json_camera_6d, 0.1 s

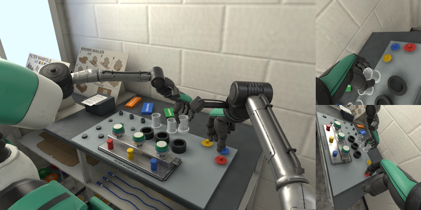R 165 105 621, 3 89 46, -9 -45 89, 34, tips 15 22 124, 24 71 126, 6 72 125, -10 40 66, -22 39 60. L 105 58 893, 3 89 46, -90 23 -37, 33, tips 15 -22 125, 21 -70 125, 4 -70 126, -12 -64 122, -28 -66 109. Base. Camera 564, -2 -89 -45
{"right": {"position": [0.165, 0.105, 0.621], "rotation": [-0.995, 0.068, -0.067, -0.091, -0.452, 0.887], "gripper": 0.034, "thumb": [0.015, 0.022, 0.124], "index": [0.024, 0.071, 0.126], "middle": [0.006, 0.072, 0.125], "ring": [-0.010, 0.040, 0.066], "little": [-0.022, 0.039, 0.060]}, "left": {"position": [0.105, 0.058, 0.893], "rotation": [0.433, 0.402, -0.807, -0.901, 0.226, -0.370], "gripper": 0.033, "thumb": [0.015, -0.022, 0.125], "index": [0.021, -0.070, 0.125], "middle": [0.004, -0.070, 0.126], "ring": [-0.012, -0.064, 0.122], "little": [-0.028, -0.066, 0.109]}, "base": [0.000, 0.000, 0.000]}

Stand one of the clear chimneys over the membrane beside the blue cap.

{"right": {"position": [0.164, 0.105, 0.621], "rotation": [-0.995, 0.068, -0.067, -0.091, -0.452, 0.888], "gripper": 0.034, "thumb": [0.015, 0.023, 0.124], "index": [0.024, 0.071, 0.125], "middle": [0.006, 0.071, 0.125], "ring": [-0.010, 0.040, 0.066], "little": [-0.021, 0.039, 0.060]}, "left": {"position": [0.082, 0.046, 0.850], "rotation": [0.432, 0.402, -0.807, -0.901, 0.223, -0.372], "gripper": 0.019, "thumb": [0.016, -0.034, 0.122], "index": [0.021, -0.063, 0.124], "middle": [0.005, -0.065, 0.125], "ring": [-0.012, -0.064, 0.122], "little": [-0.028, -0.066, 0.109]}, "base": [0.000, 0.000, 0.000]}
